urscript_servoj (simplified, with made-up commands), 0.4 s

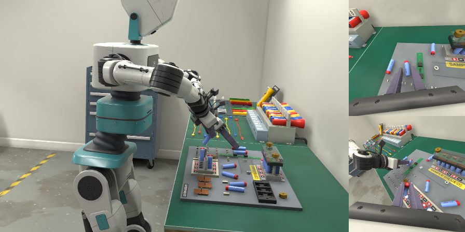R joints 94 46 -111 127 66 -25 54, 390 22 158, 21 74 -65, 68 -58 -44, 17. L joints 66 51 -98 125 17 -87 105, 490 251 58, 66 25 -71, 35 -94 0, 29. Torso joints 380. Base. Camera 495 -1704 554, -14 97 -19, 99 16 5
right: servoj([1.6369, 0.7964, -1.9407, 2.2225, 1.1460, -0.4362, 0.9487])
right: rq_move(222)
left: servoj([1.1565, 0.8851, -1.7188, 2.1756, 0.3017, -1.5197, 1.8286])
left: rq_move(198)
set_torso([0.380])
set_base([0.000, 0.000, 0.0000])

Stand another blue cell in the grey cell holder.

right: servoj([1.4650, 0.9465, -1.8888, 2.3852, 0.6743, -0.4587, 0.9443])
right: rq_move(255)
left: servoj([1.1566, 0.8845, -1.7187, 2.1756, 0.3018, -1.5207, 1.8286])
